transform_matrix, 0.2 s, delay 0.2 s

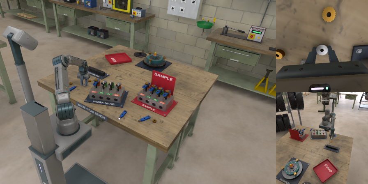R 568 337 979, -1 -1 -100, 39 -92 1, 33. Base. Camera -642 -957 2050, 73 41 -55, 53 -85 6
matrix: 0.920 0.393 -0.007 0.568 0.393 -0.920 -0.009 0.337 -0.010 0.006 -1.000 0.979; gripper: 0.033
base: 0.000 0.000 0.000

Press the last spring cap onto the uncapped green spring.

matrix: 0.919 0.393 -0.006 0.568 0.393 -0.919 -0.009 0.334 -0.009 0.005 -1.000 1.008; gripper: 0.023
